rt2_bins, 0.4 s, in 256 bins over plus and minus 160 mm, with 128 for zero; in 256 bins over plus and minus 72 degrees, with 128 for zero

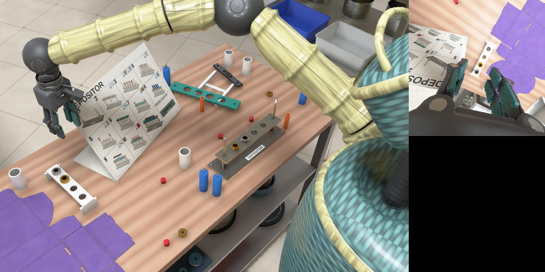R 856 184 296, 0 0 -100, -17 99 0, 48. Base. Camera 20 527 1106, 46 -52 -72, -73 -68 2

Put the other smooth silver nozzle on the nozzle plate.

0 171 151 73 128 128 114 145 128 128 128
